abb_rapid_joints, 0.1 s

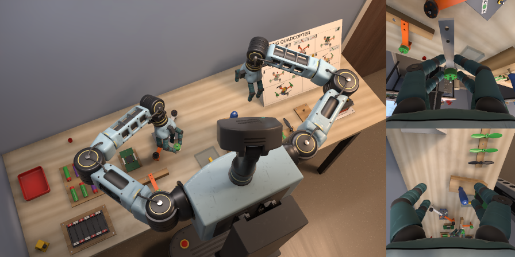R joints 103 69 -92 115 -81 97 47, 423 -281 269, 0 0 -100, -100 1 0, 85, tips 19 -51 131, 19 50 131, -19 51 131, -19 -50 131. L joints 82 35 -93 102 -74 83 2, 374 65 150, -37 -18 -91, 47 -88 -1, 10, tips 19 12 130, 19 -15 131, -19 -19 131, -19 19 131. Torso joints 732. Base. Camera -225 320 1477, 42 -24 -88, -44 -90 3
T_ROB_R: MoveAbsJ [103.0,68.6,-91.8,114.9,-81.4,97.2,47.2], vmax, fine, tool0;
T_ROB_R: g_MoveTo 85.3;
T_ROB_R: Set_thumb [18.6,-51.1,131.0];
T_ROB_R: Set_index [18.6,50.5,131.2];
T_ROB_R: Set_middle [-18.6,50.6,131.4];
T_ROB_R: Set_ring [-18.6,-50.4,131.2];
T_ROB_L: MoveAbsJ [82.2,35.4,-92.6,101.7,-73.6,83.5,2.4], vmax, fine, tool0;
T_ROB_L: g_MoveTo 10.4;
T_ROB_L: Set_thumb [18.8,11.6,130.3];
T_ROB_L: Set_index [18.6,-15.0,130.7];
T_ROB_L: Set_middle [-18.6,-19.2,130.6];
T_ROB_L: Set_ring [-18.6,19.2,130.9];
Set_torso [732.3];
Set_base [0.0,0.0,0.0];

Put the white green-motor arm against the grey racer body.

T_ROB_R: MoveAbsJ [103.0,68.7,-91.8,114.9,-81.3,97.2,47.2], vmax, fine, tool0;
T_ROB_R: g_MoveTo 85.2;
T_ROB_R: Set_thumb [18.6,-50.9,131.1];
T_ROB_R: Set_index [18.6,51.3,131.1];
T_ROB_R: Set_middle [-18.6,50.4,131.4];
T_ROB_R: Set_ring [-18.6,-50.6,131.2];
T_ROB_L: MoveAbsJ [80.3,24.8,-92.5,89.6,-75.0,78.7,9.7], vmax, fine, tool0;
T_ROB_L: g_MoveTo 0.0;
T_ROB_L: Set_thumb [18.8,1.4,126.2];
T_ROB_L: Set_index [18.6,4.7,121.6];
T_ROB_L: Set_middle [-18.6,-0.6,123.0];
T_ROB_L: Set_ring [-18.6,-0.3,123.3];
Set_base [0.1,0.0,0.0];
